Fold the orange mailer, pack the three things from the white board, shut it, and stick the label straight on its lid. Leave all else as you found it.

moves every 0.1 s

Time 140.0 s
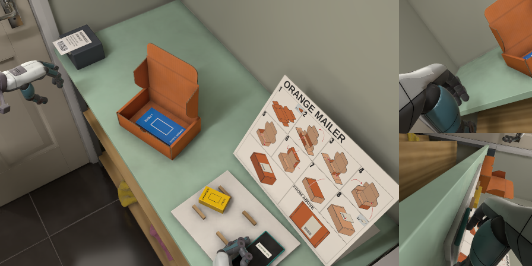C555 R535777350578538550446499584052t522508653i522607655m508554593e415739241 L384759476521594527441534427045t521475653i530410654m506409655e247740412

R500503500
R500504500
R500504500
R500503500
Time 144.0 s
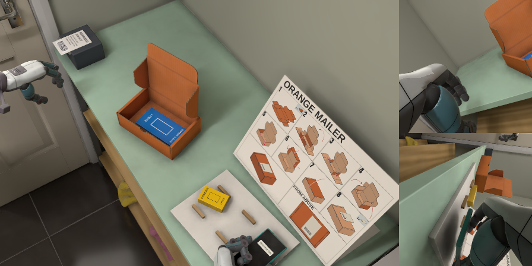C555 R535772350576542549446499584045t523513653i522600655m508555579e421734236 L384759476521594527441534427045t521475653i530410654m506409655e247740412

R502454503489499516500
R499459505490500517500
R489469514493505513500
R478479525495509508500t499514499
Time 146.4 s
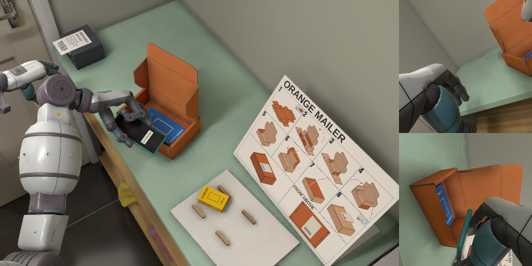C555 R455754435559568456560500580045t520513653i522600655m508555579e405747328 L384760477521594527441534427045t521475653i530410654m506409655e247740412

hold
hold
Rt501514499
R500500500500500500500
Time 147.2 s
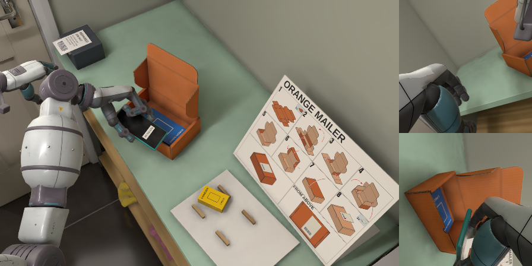C555 R459754440559568457561498579045t521513653i522600655m508555579e405745332 L383759476521594527441534427045t521475653i530410654m506409655e247740412

R525505538504500497500
R522508535504500497500
R519511530504500497500
R513519520502499499500
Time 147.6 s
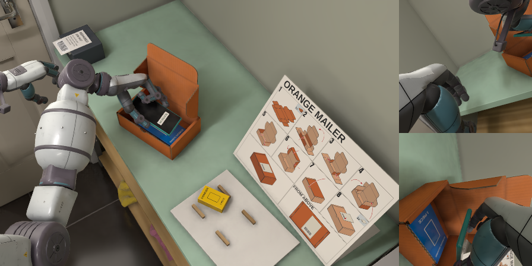C555 R468757454561568459561492579045t521513653i522600655m508555579e407739343 L384759476521594527441534427045t521475653i530410654m506409655e247740412

R507527510499499501500e504495506
R502531504498499503500e511494501
R501531502498499503500e513494500
R501528501498499502500e507496501
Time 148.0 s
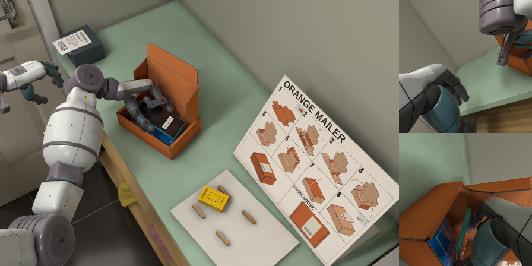C555 R470768457560568458561495579045t521513653i522600655m508555579e410737345 L384759476521594527441534427045t521475653i530410654m506409655e247740412

R500526500498500502500e500499502
R500517500
R500509500500500501500
R500506500
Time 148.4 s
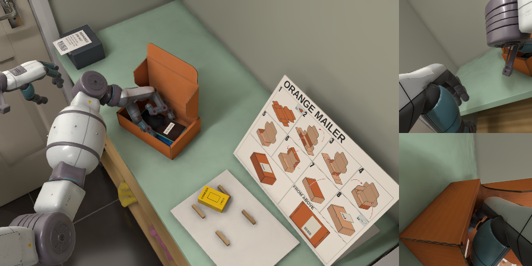C555 R470776457559568456561498579045t521513653i522600655m508555579e410736346 L384759476521594527441534427045t521475653i530410654m506409655e247740412

R500506500
R500505500
hold
hold
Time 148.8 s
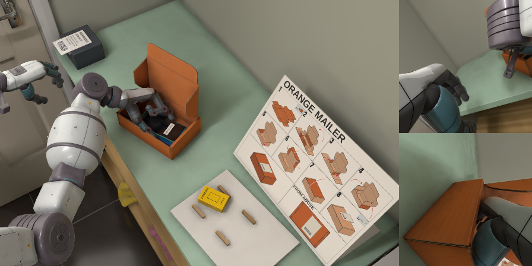C555 R470778457559568457561498579045t520513653i521600655m508555579e410736346 L384759476521594527441534427045t521475653i530410654m506409655e247740412

hold
hold
R500500500
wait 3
R500501500500500500500t502509500i501491500
Rt500502500i500498500
Rt500499500i500501500
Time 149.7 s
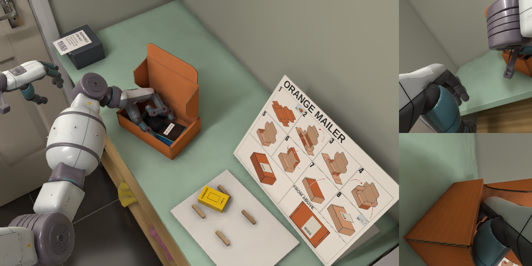C555 R470778457559568457561497579046t520512653i521601655m508555579e410736346 L384759476521594527441534427045t521475653i530410654m506409655e247740412

hold
R501500500t500499500
Rt500499500i500501500
Rt500496500i500504500
Ri501504500
Rt501496500
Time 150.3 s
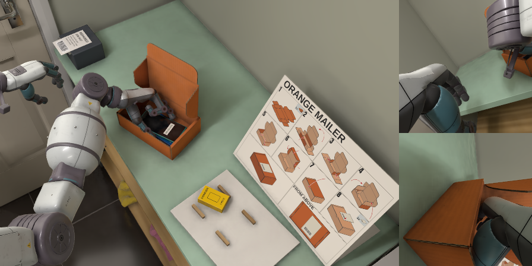C555 R470778457559568457561498579051t519509653i521604655m508555579e410736346 L384759476521594527441534427045t521475653i530410654m506409655e247740412

Ri500501500
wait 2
R499498500
R499493500i500499500
R500484499
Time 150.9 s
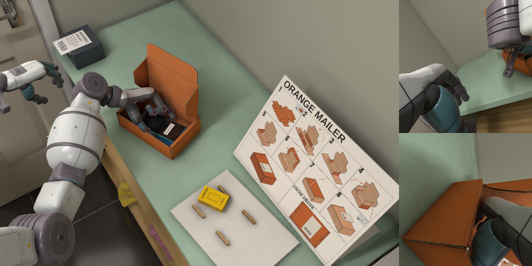C555 R470777457559568457561498579054t521506653i521606655m508555579e410736346 L384759476521594527441534427045t521475653i530410654m506409655e247740412

R500473499502500499500t499500500
R499465498503500497500t499501500m500500501
R498460496504500496500t500502500i500501500m500499506
R494461491503500497500t501503500m500498509
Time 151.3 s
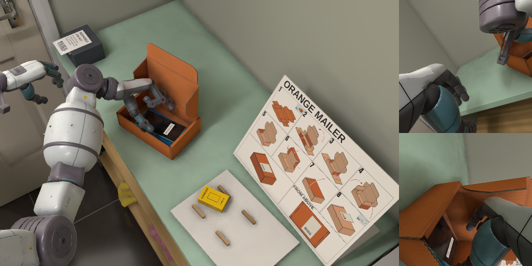C555 R470764456561568459561493579053t520507653i521606655m508555580e411737344 L384759476521594527441534427045t521475653i530410654m506409655e247740412

R484471480501500500500m500498509
R476485468498500502500m500500508e498513476
R477495461496498503500
R485497463495495504500m500501503
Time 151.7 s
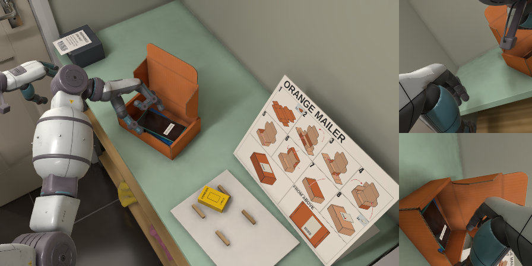C555 R462756446561569460559494580051t521509653i521606655m508554591e412742334 L383759476521594527441534427045t521475653i530410654m506409655e247740412

R496499470495490506500m500501502
R505500477496485507500e519504465
R512499481497483508500e530498463
R515500481498482508500e532495462
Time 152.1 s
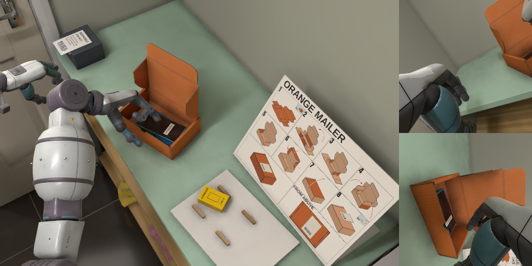C555 R462755436562571467546502589051t521509653i521606655m508555593e418744320 L384759476521594527441534427045t521475653i530410654m506409655e247740412

R517499481498482508500
R517499481498482508500
R517499482498482509500
R517499482498482509500
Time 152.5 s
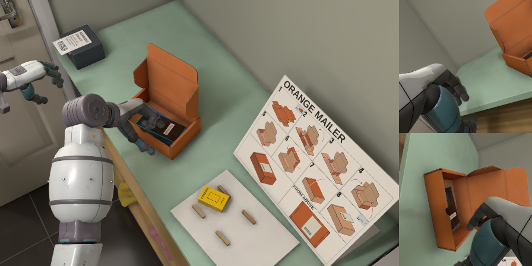C555 R469755429560577481519509598051t521509653i521606655m508555593e429741305 L384759476521594527441534427045t521475653i530410654m506409655e247740412

R517499482498482509500
R518499481498482508500
R518498481498481508500
R518498481498481509500
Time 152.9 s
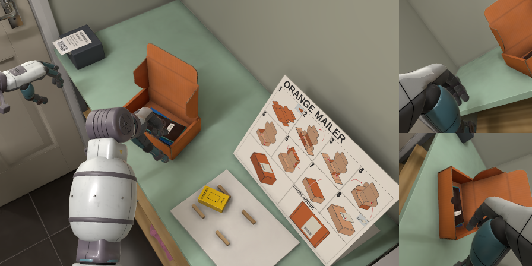C555 R475754422555583493492513599051t521509653i521606655m508555593e440735293 L384759476521594527441534427045t521475653i530410654m506409655e247740412

R518499482498482509500
R519499482498482509500
R518499482498482509500
R519498482498482509500
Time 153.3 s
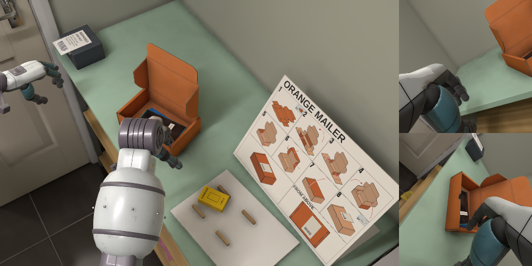C555 R481754415546589504466514593051t521509653i521606655m508555593e449727283 L384759476521594527441534427045t521475653i530410654m506409655e247740412

R519499483498482508500
R520499483498482508500
R519500482498482509500
R519499483498482509500
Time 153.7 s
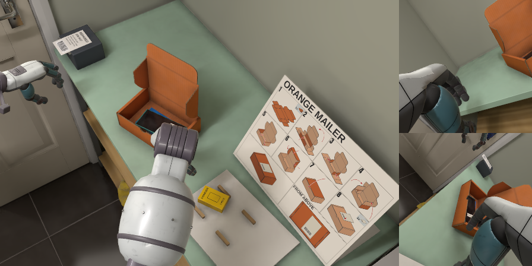C555 R488753409535593512442511581051t521509653i521606655m508555593e456719279 L384759476521594527441534427045t521475653i530410654m506409655e247740412

R519499483497482508500
R519499483497482508500
R519498483498482508500
R519499483498482508500
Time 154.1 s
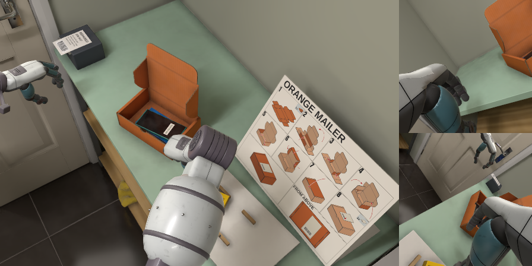C555 R495753402521597516423506563051t521509653i521606655m508555593e461714280 L384759476521594527441534427045t521475653i530410654m506409655e247740412

R519499484497482508500
R516499486497484507500
R510499492498490504500
hold
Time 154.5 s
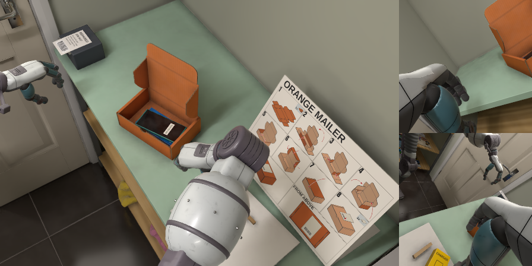C555 R500752397508598517411500545051t521509653i521606655m508555593e465709286 L384759476521594527441534427045t521475653i530410654m506409655e247740412

hold
hold
hold
R505509496506501497500t500497500i500503500
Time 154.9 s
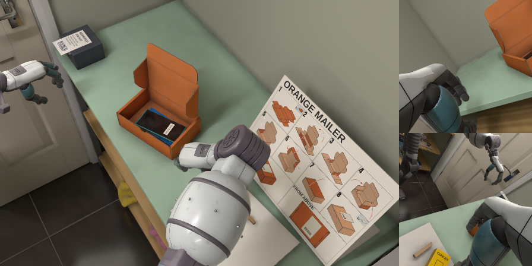C555 R500752396509598516411500545051t521509653i521606655m508555593e465709286 L384759476521594527441534427045t521475653i530410654m506409655e247740412

R510518492513501494500
R513524487517500492500
R513521487518500492500
R512521489517500491500
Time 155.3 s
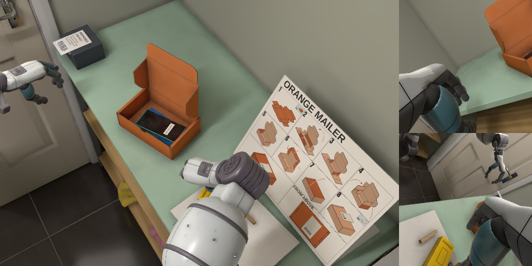C555 R505760394517592535411499545055t521507653i521609655m508555593e460715275 L384759476521594527441534427045t521475653i530410654m506409655e247740412

R509525491517500492500
R507528494515501492500
R504530495512501493500
R501525498507500496500
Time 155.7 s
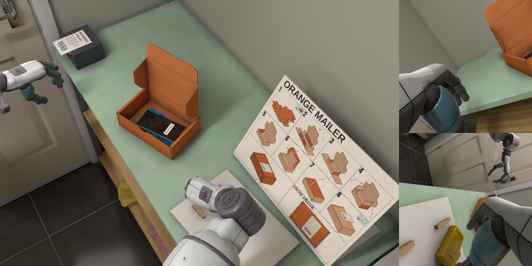C555 R509770392526581553411499545055t521506653i521609655m508555593e452722267 L384759476521594527441534427045t521475653i530410654m506409655e247740412

R500518499503500498500
R500511501
R500509500
hold
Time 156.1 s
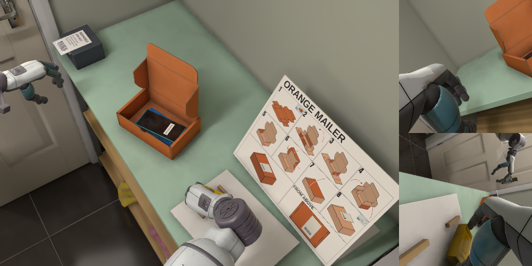C555 R508776392527579555411499545055t521506653i521609655m508555593e450724267 L384759476521594527441534427045t521475653i530410654m506409655e247740412

R500502499
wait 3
Rt500504500i500497500
Rt500505500i500496500
Rt500505500i500496500
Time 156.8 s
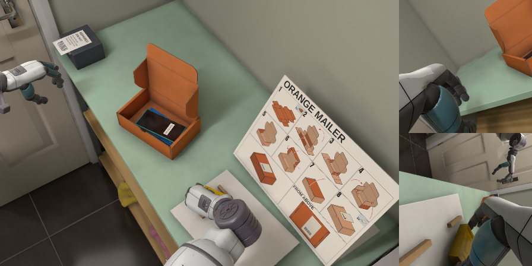C555 R508776391528579555411499545053t521508653i521608655m508555593e450724267 L384759476521594527441534427045t521475653i530410654m506409655e247740412

Rt500505500i500496500
Rt500504500i500496500
Rt501500500i500499500
Rt501504500i501496500m500500499
Rt500508500i501492500m500499496
Rt500511500i501490500
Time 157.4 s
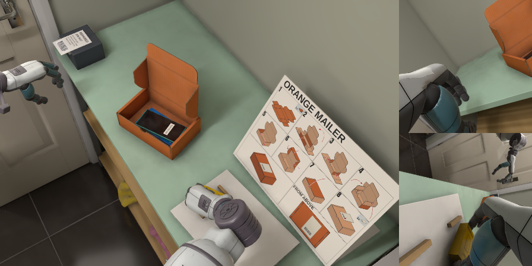C555 R508776391528579555411499545046t521512653i521604655m508554591e450724267 L384759476521594527441534427045t521475653i530410654m506409655e247740412

Rm500500496
Rt501511499i501489499m500500496
Rm500500496
Rm500500496
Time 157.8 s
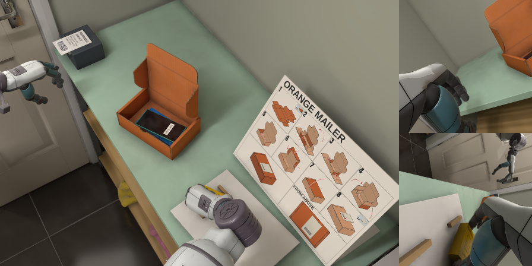C555 R508776391528579555411499545046t522513653i521603654m508554586e450724267 L384759476521594527441534427045t521475653i530410654m506409655e247740412

hold
Rt500511500m500500496
hold
R500497500m500500496
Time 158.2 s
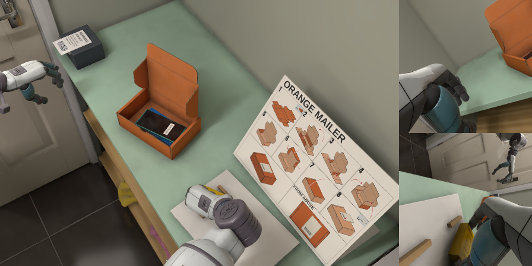C555 R508776391528579555411499545046t521513653i522603654m508554581e450724267 L384759476521594527441534427045t521475653i530410654m506409655e247740412

R500493500
R500485500m500501498
R500476500
R500466500
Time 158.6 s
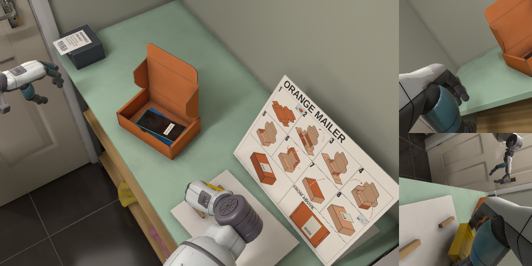C555 R509769391528579555411500546046t521513653i522603654m508555579e451723265 L384759476521594527441534427045t521475653i530410654m506409655e247740412

R500459500
R497460503500501500500
R493467506500505500500
R487479511500510500500
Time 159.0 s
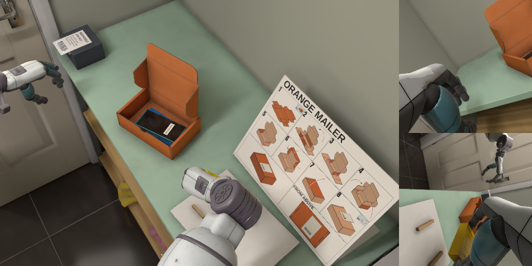C555 R507755393530579553413500550046t521513653i522603654m508555579e454719263 L384759476521594527441534427045t521475653i530410654m506409655e247740412

R482490514500515500500
R479496516500518500500
R477500517500520500500
R476500519501520500500
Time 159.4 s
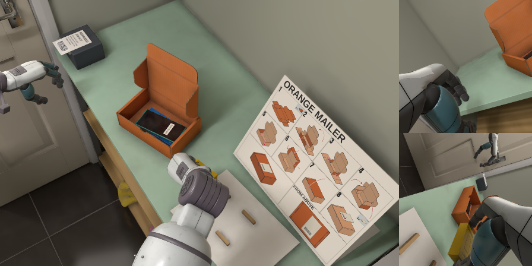C555 R499753399543579543429501570046t521513653i522603654m508555579e450722260 L384759476521594527441534427045t521475653i530410654m506409655e247740412

R475501520501520500500
R476501520501519500500
R477501519500520500500
R477502519500520500500
